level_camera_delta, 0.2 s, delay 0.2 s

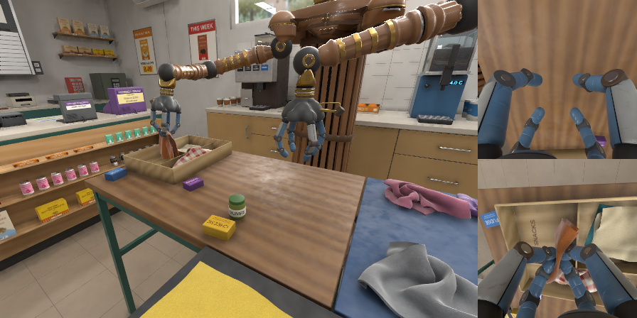R -360 250 1016, -12 98 -17, 97 15 17, 6, tips 0 -13 175, 12 2 175, 1 12 174, -11 -3 174. L 204 243 702, 0 100 0, 19 0 -98, 81, tips 0 50 179, 50 0 178, 0 -50 179, -50 0 179. Base. Camera 391, -1 36 93, 100 2 0

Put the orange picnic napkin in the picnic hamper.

R518521528500500500494t500508494i486498491m499487492r513503492 L500500500500500500501t500500500i500500500m500500500r500500500
